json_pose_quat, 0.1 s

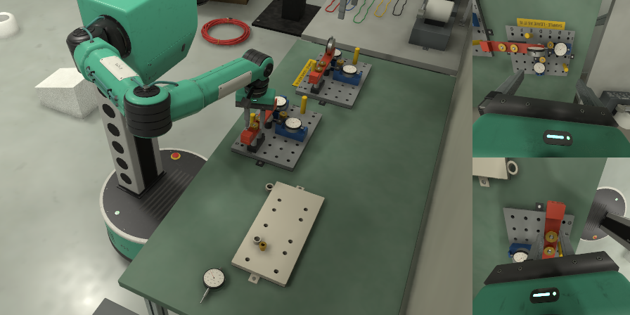R 503 -57 127, 0 0 -100, -92 -39 0, 32. L 551 502 273, 0 0 -100, 0 100 0, 110. Base. Camera 1019 -975 1028, -38 60 -71, 85 53 0
{"right": {"position": [0.503, -0.057, 0.127], "rotation": [0.002, 0.833, -0.554, 0.001], "gripper": 0.032}, "left": {"position": [0.551, 0.502, 0.273], "rotation": [0.001, 0.000, -1.000, 0.000], "gripper": 0.110}, "base": [0.000, 0.000, 0.000]}

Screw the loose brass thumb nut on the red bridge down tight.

{"right": {"position": [0.504, -0.057, 0.129], "rotation": [0.001, 0.842, -0.539, -0.003], "gripper": 0.040}, "left": {"position": [0.551, 0.502, 0.272]}}
